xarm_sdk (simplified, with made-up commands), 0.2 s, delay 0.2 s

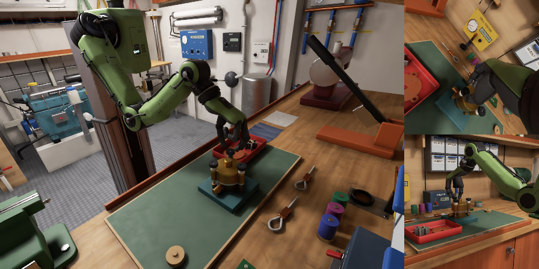R 616 -238 1043, 2 -15 -99, 100 -5 3, 28, tips 15 25 124, 23 68 125, 6 68 126, -10 40 66. Camera 772 -700 1347, -41 77 -48, 90 44 -6
arm.set_servo_cartesian([615.7, -238.1, 1042.9, 178.3, 8.7, 87.1])
arm.set_gripper_position(244)
arm.move_thumb(14.9, 25.4, 124.3)
arm.move_index(23.5, 68.2, 125.2)
arm.move_middle(5.9, 67.7, 125.5)
arm.move_ring(-9.9, 40.1, 66.4)

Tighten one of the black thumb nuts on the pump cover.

arm.set_servo_cartesian([615.2, -236.1, 1029.9, 179.7, 17.0, 99.9])
arm.move_thumb(14.9, 25.0, 124.5)
arm.move_index(23.4, 67.7, 125.6)
arm.move_middle(5.9, 67.9, 125.6)
arm.move_ring(-9.9, 40.3, 66.7)
